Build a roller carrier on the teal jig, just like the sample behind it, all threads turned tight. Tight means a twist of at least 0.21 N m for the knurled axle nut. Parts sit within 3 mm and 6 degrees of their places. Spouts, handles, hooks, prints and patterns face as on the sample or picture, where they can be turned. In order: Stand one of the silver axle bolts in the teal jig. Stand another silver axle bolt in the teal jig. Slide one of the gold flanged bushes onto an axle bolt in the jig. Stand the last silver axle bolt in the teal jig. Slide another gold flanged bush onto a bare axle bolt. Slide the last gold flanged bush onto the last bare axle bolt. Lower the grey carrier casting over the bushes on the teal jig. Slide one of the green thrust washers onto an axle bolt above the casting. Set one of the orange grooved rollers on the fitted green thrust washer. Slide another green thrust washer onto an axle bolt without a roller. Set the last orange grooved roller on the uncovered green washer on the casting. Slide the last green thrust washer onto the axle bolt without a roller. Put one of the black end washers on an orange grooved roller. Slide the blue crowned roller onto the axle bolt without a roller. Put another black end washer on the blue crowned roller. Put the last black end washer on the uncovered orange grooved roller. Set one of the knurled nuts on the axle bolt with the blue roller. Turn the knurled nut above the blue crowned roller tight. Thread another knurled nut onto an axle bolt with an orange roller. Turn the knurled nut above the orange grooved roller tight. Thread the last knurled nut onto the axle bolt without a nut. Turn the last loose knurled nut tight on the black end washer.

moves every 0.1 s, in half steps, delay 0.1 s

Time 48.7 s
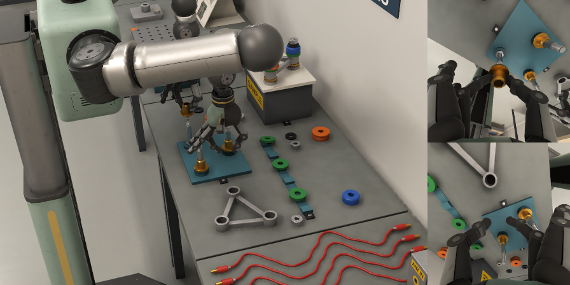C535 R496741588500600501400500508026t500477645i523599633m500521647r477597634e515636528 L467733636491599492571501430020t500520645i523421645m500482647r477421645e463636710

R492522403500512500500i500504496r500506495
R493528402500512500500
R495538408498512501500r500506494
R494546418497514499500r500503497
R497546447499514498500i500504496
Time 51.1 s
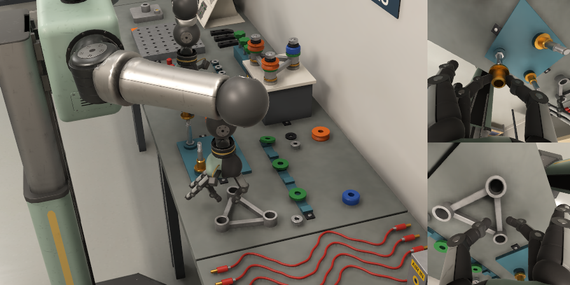C535 R494758557500600500403500526026t500477645i523598633m500521647r477600631e505648494 L467735637491599492571500430020t500520645i523423645m500482647r477423645e463638710

L498516501
Ri500504497 L497520499
Ri500502498 L497522499
Ri500504497 L498522501
Ri500502498 L498520501
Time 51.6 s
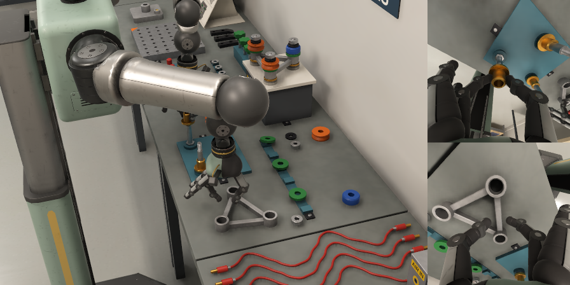C535 R494758557500600500404500526026t500477645i523601631m500521647r477600631e505648494 L467741637491599492571500430020t500520645i523423645m500482647r477423645e465642710

Ri500501499 L497524499500500500500
L497534499
Ri500502498 L498544501
L498546501
L498542501e507524493
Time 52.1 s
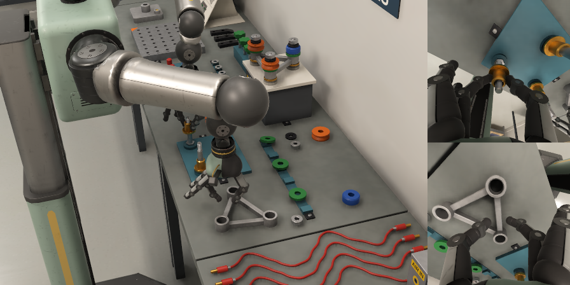C535 R494758557500600500403500526026t500477645i523601631m500521647r477600631e505648494 L467750637491599492571501430020t500520645i523423645m500482647r477423645e466649709

L498536501
L498524501
L497514499t500491497m500514495
L498506501t500497499m500505498
L498504501t500501500m500499500
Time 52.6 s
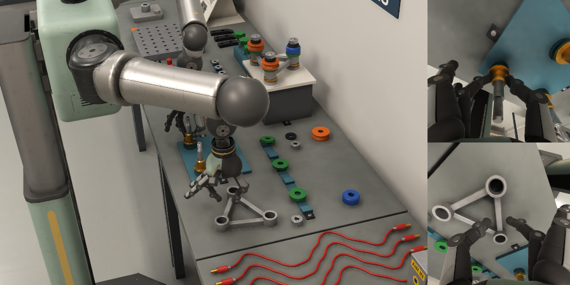C535 R494758557500600500403500526026t500477645i523601631m500521647r477600631e505648494 L467758637491599492571500430020t500520645i523423645m500482647r477423645e467654708

hold
Lt500501500m500499500
Lt500501500
L497498499t500503500m500497500
L497496499t500507500i500492496m500493500r500492496
L497492499t500502500i500488494m500498500r500488494
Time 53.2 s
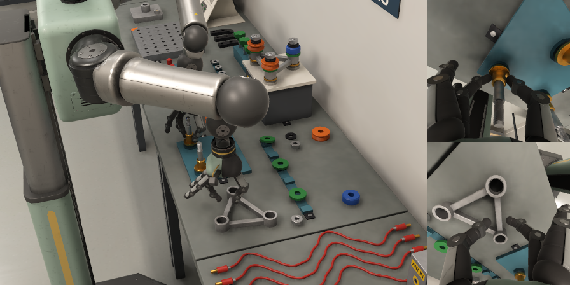C535 R494758557500600500404500526026t500477645i523601631m500521647r477600631e505648494 L467759637491599492571500430027t500523645i523422645m500479647r477422645e467654708

L498478501t500504500i500483490m500497500r500483490
L497462502t500505500i500484490m500495500r500484490
L498446508502492499500t500509500i500488492m500491500r500488492
L500438519503484498500t500511500i500493494m500489500r500493494
L507448543503480498500t500512500i500497497m500489500r500497497
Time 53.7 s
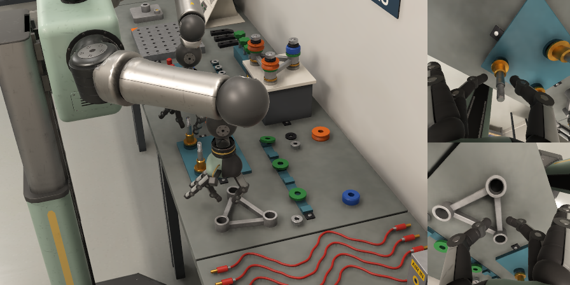C535 R494758557500600500403500526026t500477645i523601631m500521647r477600631e505648494 L467750638492599492574500433043t500531645i523400632m500470647r477400632e466649709

L513464571503478498500t500511500i500496497m500489500r500496497
L517480589504476495500i500498498r500498498
L517492596505476497500i500496496r500496496e427488557
L517498596505476497500i500498498r500498498e429490549
L520502592505476497500
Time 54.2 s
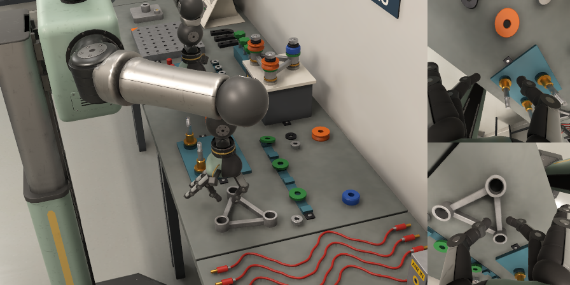C535 R494758557500600500404500526026t500477645i523601631m500521647r477600631e505648494 L472743659496600495587500450067t500543645i523399630m500458647r477399630e450643723

L518510591505476497500
L518514586505476497500
L512520562506476498500
L506524534506478498500
L502516513504486499500
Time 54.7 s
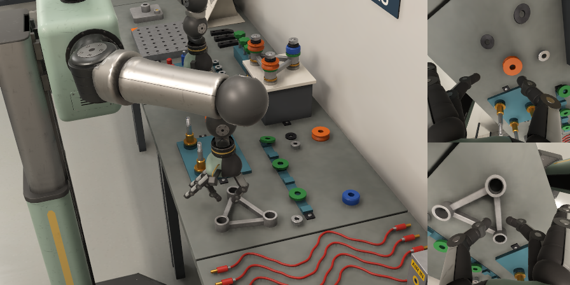C535 R494757557500600500404500526026t500477645i523601631m500521647r477600631e505648494 L476747680499600499596500471068t500543645i523398629m500458647r477398629e434644732

hold
hold
hold
hold
hold
L499498498
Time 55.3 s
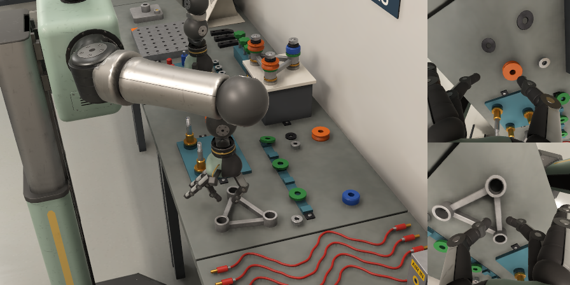C535 R494758557500600500403500526026t500477645i523601631m500521647r477600631e505648495 L476748681500600500597500475068t500543645i523398629m500458647r477398629e434645732

L498498497
L498498497
hold
hold
R497510499
R496524498t500501500i500502498m500498500r500502498e502526499
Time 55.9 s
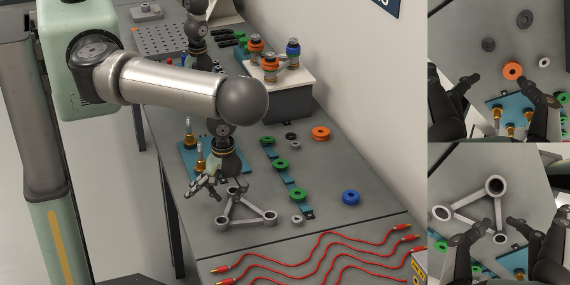C535 R494758557500600500403500526026t500477645i523601631m500521647r477600631e505648495 L476748681500600500597500475068t500543645i523398629m500458647r477398629e434645732

R499538498t500504500m500495500
R499544498m500495500
R499534498t500504500m500495500
R497516499t500504500m500495500r500503497
R498504501t500504500m500495500
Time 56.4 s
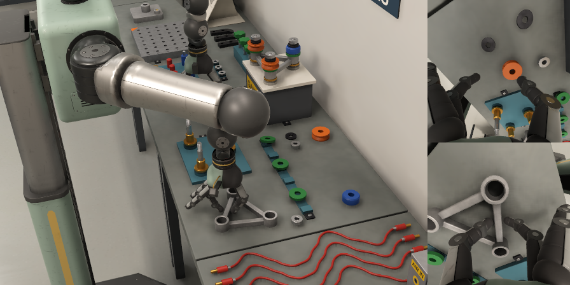C535 R494767557499600500403500526018t500481644i523600631m500516647r477599632e506655495 L476748681500600500597500475068t500543645i523398629m500458647r477398629e434646732

Rt500504500m500495500
Rt500499500m500495500
Rt500505498i500502498m500491496r500503497
Rt500517492i500499500m500474486r500501499
Rt500528485i500497503m500461473r500498502
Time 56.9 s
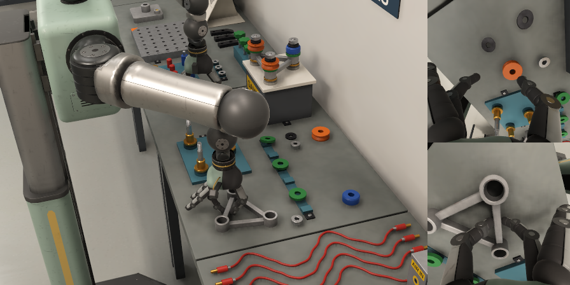C535 R494767557500600500404500526010t500483644i523600632m500511646r477598633e506656495 L476748681500600500597500475068t500543645i523398629m500458647r477398629e434646732

R499496498t500531483i500495504m500459469r500495504
R497488499t500530483i500495504m500459469r500494504
R497472499i500495504r500494504
R497460499499498498500i500495503r500495503
R498456501499488498500r500493504
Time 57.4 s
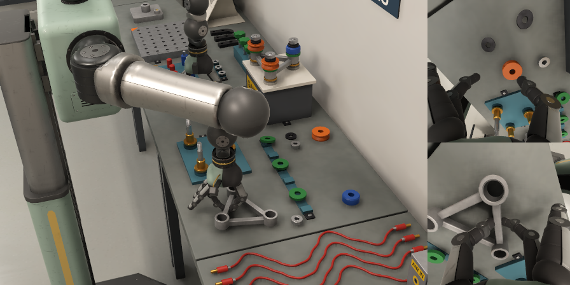C535 R494764557500600500403500526007t500485644i523592638m500510646r477591638e506654495 L476748681499600500597501475068t500543645i523398629m500458647r477398629e434646732

R498456501501474497500i500497502r500493504
R498458501501468497500i500494503r500493504
R497460502499466498500r500494503
R498462504498464497500
R496464505499464496500i500495502r500497501e502472506
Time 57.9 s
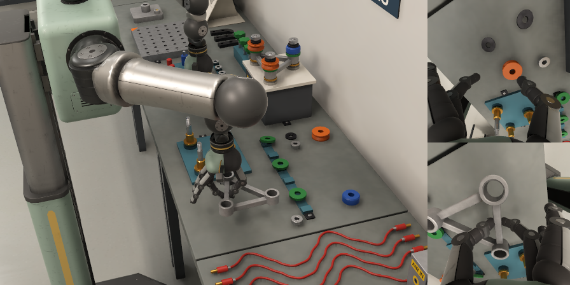C535 R494753558501600500400501501007t500485644i523584642m500510646r477581644e505648493 L476748681499600500597500475068t500543645i523398629m500458647r477398629e434646732

R497464507499464496500i500495502r500497501e502472506
R497464509501464497500e501474509
R495464515501464497500
R496466517501464497500
R496470519501464497500
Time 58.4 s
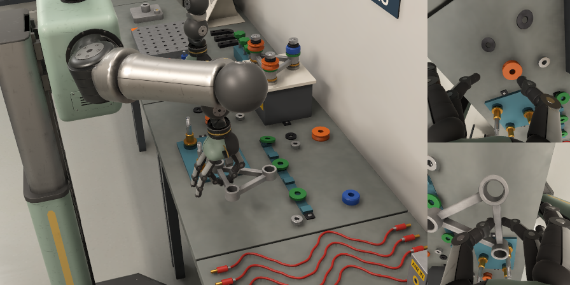C535 R494744561503600501406503467007t500485644i523579644m500510646r477578645e505641495 L476748681499600500597501475068t500543645i523398629m500458647r477398629e434645732

R495470522501466497500
R495472525501464497500
R496476527501464497500
R495480529502466499500
R495480532503466498500
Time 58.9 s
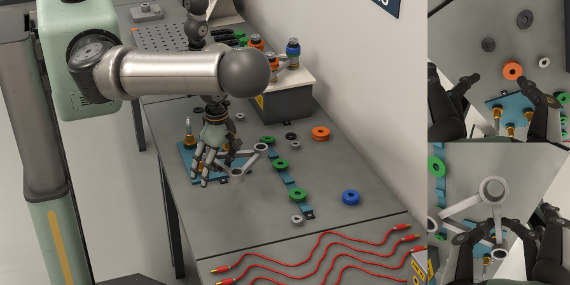C535 R493738567504600503422505437007t500485644i523579644m500510646r477578645e507636500 L476748681499600500597501475068t500543645i523398629m500458647r477398629e434645732

R494482530502464496500e509484528
R494484530502464496500e508484531
R496486531503466498500e506490527
R497488533502466499500e509494528
R495490532502464499500e509494528
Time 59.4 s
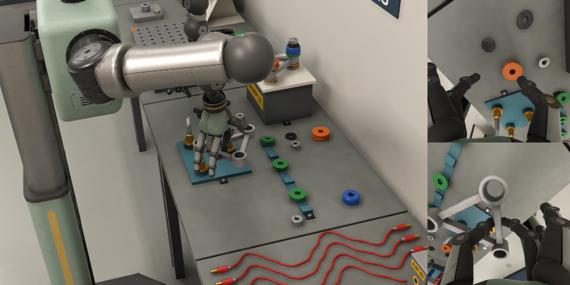C535 R492734576504600506447507415007t500485644i523579644m500510646r477578645e509632508 L476748681500600500597500475068t500543645i523398629m500458647r477398629e434645732

R493490533503464498500e506494524
R496490534503466498500e506494524
R495490532504466499500e504496524
R495492532503464501500
R495494532502464499500
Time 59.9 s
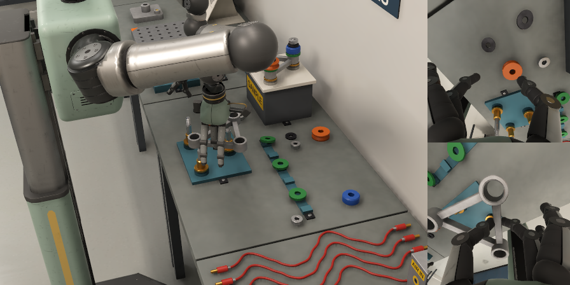C535 R491732586502600508479509403007t500485644i523579644m500510646r477578645e512630516 L476748681500600500597500475068t500543645i523398629m500458647r477398629e434645732

R496494534503466498500
R496494534504464499500
R495494532503464501500
R495494532503466501500
R496494534504466499500
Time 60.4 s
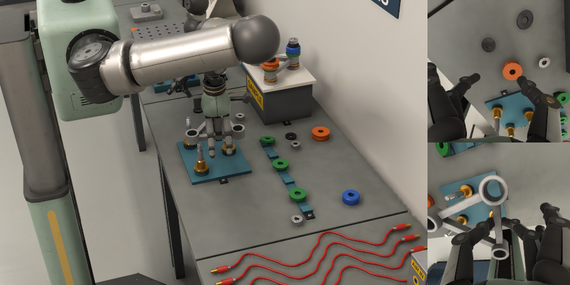C535 R490731595499599510512510401007t500485644i523579644m500510646r477578645e513630523 L476748681499600500597500475068t500543645i523398629m500458647r477398629e434645732

R496496534504464499500 L499498498
R495496532503464501500
R495498532503466501500e500494533
R495498532503466501500
R495498532503464501500
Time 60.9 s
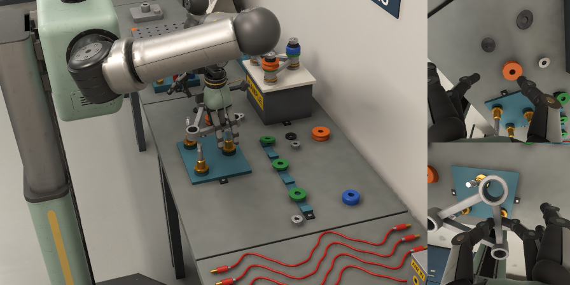C535 R489731605495599511544512411007t500485644i523579644m500510646r477578645e514630532 L476748681499600500597500475068t500543645i523398629m500458647r477398629e434645732

R496502531503464501500
R496506531503466501500
R496512524503466501500
R496516517503468501500
R498512508501480502500
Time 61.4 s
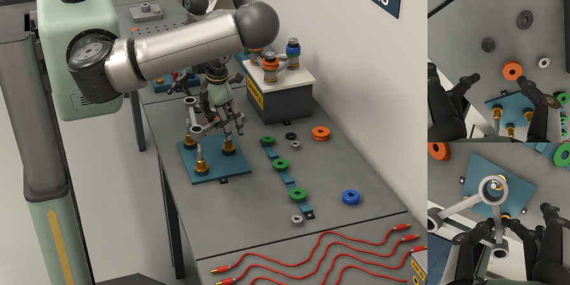C535 R488734613490599510571514431007t500485644i523579644m500510646r477578645e515630541 L476748681500600500597500475068t500543645i523398629m500458647r477398629e434645732

hold
R498498497
hold
hold
hold
hold
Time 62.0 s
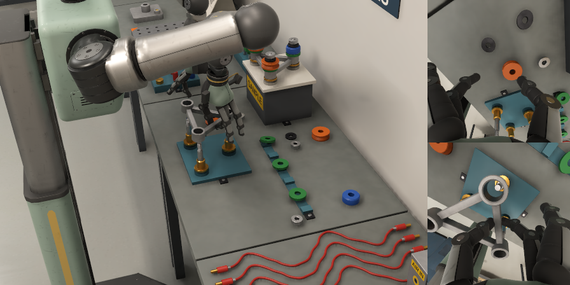C535 R488735614489599509575514435007t500485644i523579644m500510645r477578645e515632543 L476748681500600500597500475068t500543645i523398629m500458647r477398629e434645732

hold
R498498494
hold
hold
hold
R496504498492498495500
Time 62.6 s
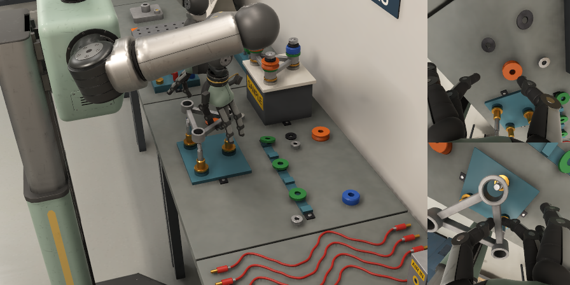C535 R488736614489599509575514435007t500485644i523579644m500510645r477578645e515632543 L476748681500600500597500475068t500543645i523398629m500458647r477398629e434645732

R496514498485498488500
R497520499489500490500
R497524499
R498534497
R499544496
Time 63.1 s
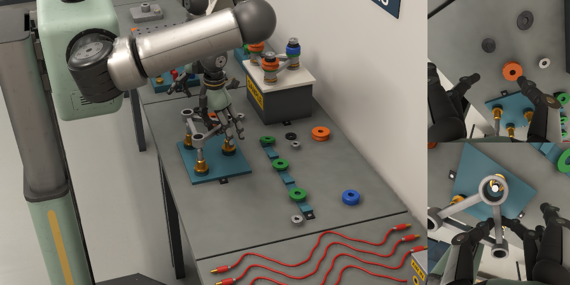C535 R488741614495600502576505435007t500485644i523579644m500510645r477578645e514633551 L476748681500600500597500475068t500543645i523398629m500458647r477398629e434645732

R499546496
R499540498
R497528499
R497518499
R498512497
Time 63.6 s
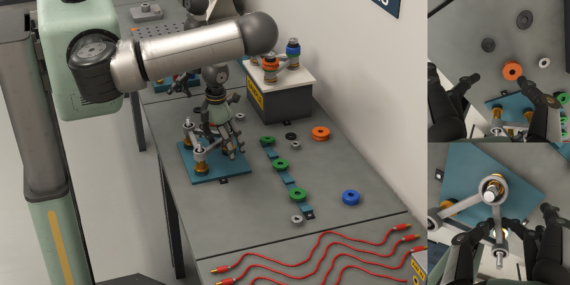C535 R488752614495600502576505435007t500485644i523579644m500510645r477578645e515641554 L476748681500600500597500475068t500543645i523398629m500458647r477398629e434645732

R499510496
R501512497
R499516498
R498518497
R498520497t500530482i500499501m500459470
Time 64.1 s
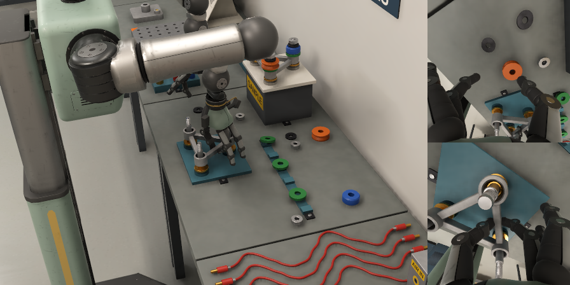C535 R488757614495600502576505435007t500485644i523579644m500510645r477578645e515644554 L476748681500600500597500475068t500543645i523398629m500458647r477398629e434645732

R498514497
R499508498t500523488m500467480
R499504498t500508497i500500499m500488495
Rt500499500m500500501
R498504497500500500500i500501499m500501500
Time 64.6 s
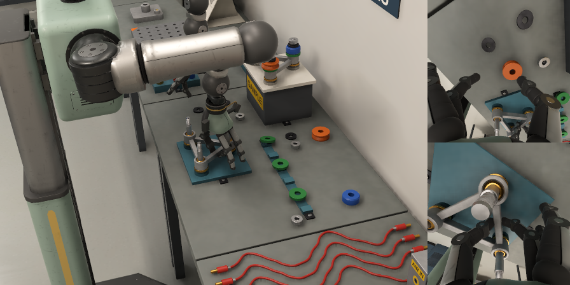C535 R488760614495600502576505435009t500484644i523578645m500510646r477578645e515647555 L476748681500600500597500475068t500543645i523398629m500458647r477398629e434645732

hold
Rt500499500m500500499
R499498496t500497500m500502500
R498496497t500493500i500508496m500508500r500508496e500492500
R498490497t500496500i500512494m500505500r500512494
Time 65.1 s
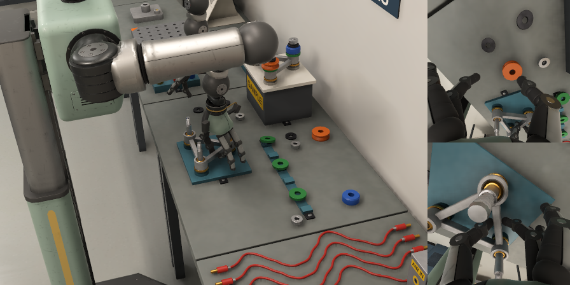C535 R488760614495600502576505435014t500481644i523579644m500513646r477578645e515647555 L476748681499600500597500475068t500543645i523398629m500458647r477398629e434645732

R499474498t500495500i500513493m500506500r500514492
R499456498t500494500i500513492m500507500r500513492
R499440498500502500500t500491501i500510493m500510501r500512492
R499432498500506500500t500489501i500508494m500511501r500509493
R504442502502518499500t500487500i500505495m500512500
